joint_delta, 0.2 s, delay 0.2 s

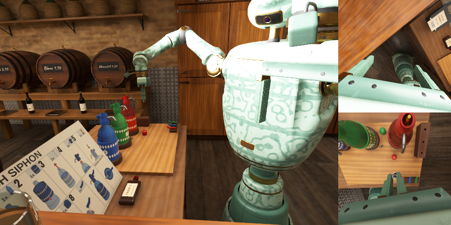R joints 18 123 -40 102 -80 74 -3, 295 -587 252, -1 1 -100, -48 -88 0, 11. L joints 134 48 -109 94 157 -122 85, 464 282 409, 0 0 -100, 0 -100 0, 110. Torso joints 368. Base. Camera 775 401 531, -52 -79 -33, -83 56 -4

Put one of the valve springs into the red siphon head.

R308490692222533661521489 L500500500500501500500500 B500500500
